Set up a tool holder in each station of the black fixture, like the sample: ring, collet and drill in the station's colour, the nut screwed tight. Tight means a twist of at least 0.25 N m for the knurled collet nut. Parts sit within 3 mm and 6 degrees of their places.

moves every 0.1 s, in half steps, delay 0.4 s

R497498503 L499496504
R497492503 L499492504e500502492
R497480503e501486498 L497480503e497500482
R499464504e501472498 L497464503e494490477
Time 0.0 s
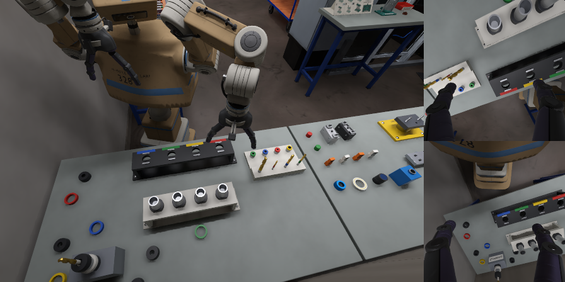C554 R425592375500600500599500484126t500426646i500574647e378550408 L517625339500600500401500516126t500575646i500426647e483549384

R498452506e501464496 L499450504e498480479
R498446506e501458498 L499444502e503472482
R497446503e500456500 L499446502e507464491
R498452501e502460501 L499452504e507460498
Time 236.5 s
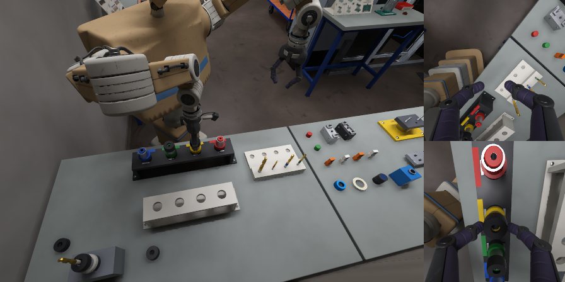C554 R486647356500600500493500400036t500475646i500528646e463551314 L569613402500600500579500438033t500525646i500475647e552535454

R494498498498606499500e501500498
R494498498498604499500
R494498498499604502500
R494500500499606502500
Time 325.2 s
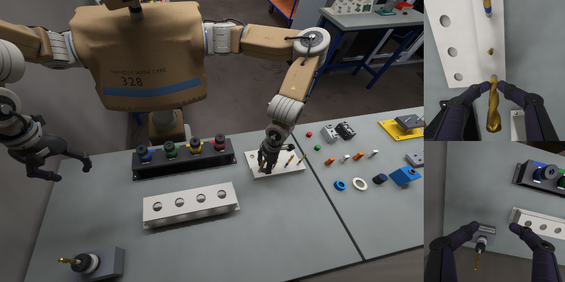C554 R411613304500600500592500539050t500466646i500533647e370535343 L553667339500600500516500401008t500512646i500487646e571570383

L498486501
L498486501
L498488501
hold
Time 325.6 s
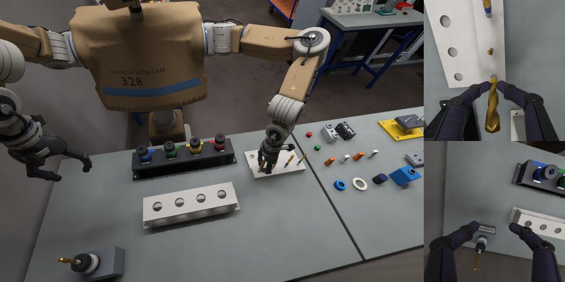C554 R411613304500600500592500539050t500466646i500533647e370535343 L553667339500600500516500401008t500512646i500487646e571570383

hold
hold
L497478503
L497456503
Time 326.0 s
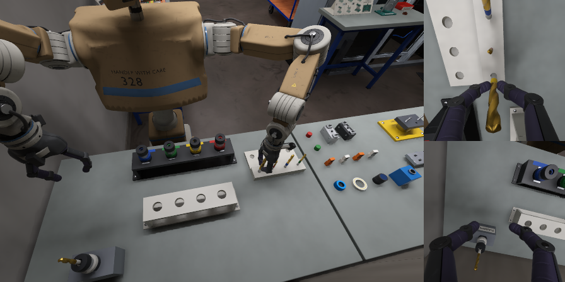C554 R411613304500600500592500539050t500466646i500533647e370535343 L553665339500600500516500401008t500512646i500487646e571569384

L488440505
L477432508502500499500
L462432510
R498498501 L449436511
L440440514e477458492
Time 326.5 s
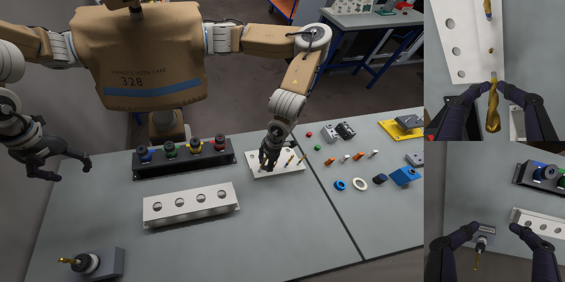C554 R411613304500600500592500539050t500466646i500533647e370535343 L552659340500600499516500401008t500512646i500487646e571566385

L433444516e469448491
L429446517e466452488
L424448518e465458486
L422452519e458452486
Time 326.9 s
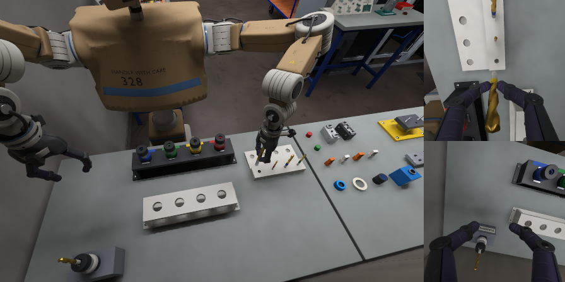C554 R411613304500600500592500539050t500466646i500533647e370535343 L544646341501600500516500401008t500512646i500487646e568558385

L420454519e454452487
L420454519e454460485
L417456520e455468483
L417458520e453472483
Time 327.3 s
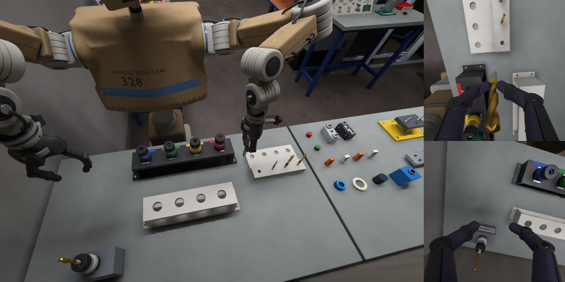C554 R411613304500600500592500539050t500466646i500533647e370535343 L529635345501600500516500401008t500512646i500487646e561547383

L413462521e447472483
L411466523500502500500
L411472523
L415490522
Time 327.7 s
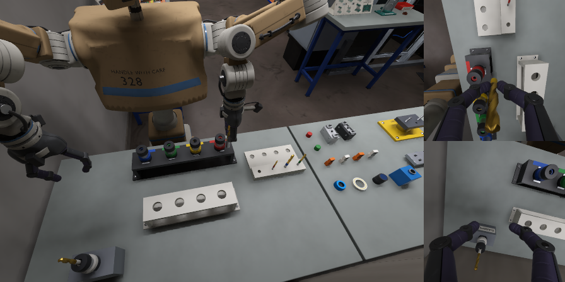C554 R411613304500600500592500539050t500466646i500533647e370535343 L512626349501600500516500401008t500512646i500487646e551539381

L428510519
L455528512
L479534507
L497524503
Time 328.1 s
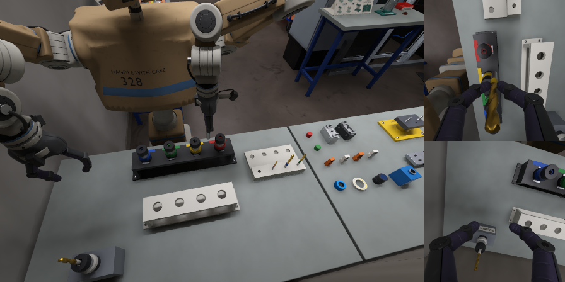C554 R411613304500600500592500539050t500466646i500533647e370535343 L496620352502600500516499401008t500512646i500487646e541534378

hold
hold
L499496504
L499498504
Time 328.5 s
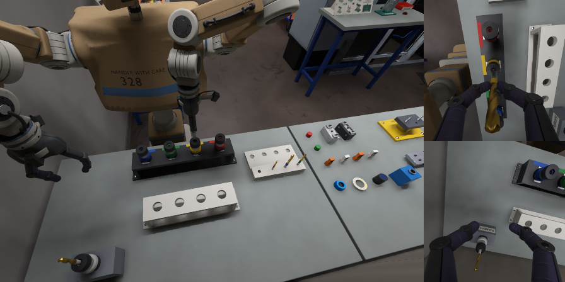C554 R410613304500600500592500539050t500466646i500533647e370535343 L485626355502600500516500401008t500512646i500487646e533537372

L501508504502500501500
L502516507501500502500
L501518504
L501516504
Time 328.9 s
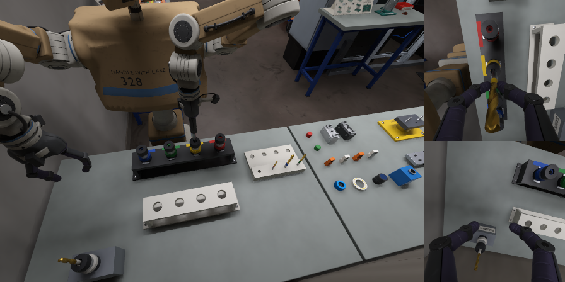C554 R410613304500600500592500539050t500466646i500533647e370535343 L485627355501600500516500401008t500512646i500487646e534537372

hold
L499500504
hold
hold
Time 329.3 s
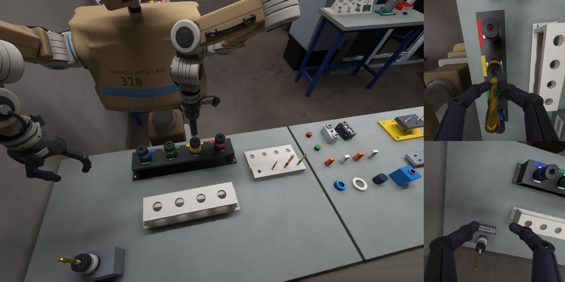C554 R410613304500600500592500539050t500466646i500533647e370535343 L486630355500600501516501401008t500512646i500487646e534540370

hold
hold
L501498502
L503498503
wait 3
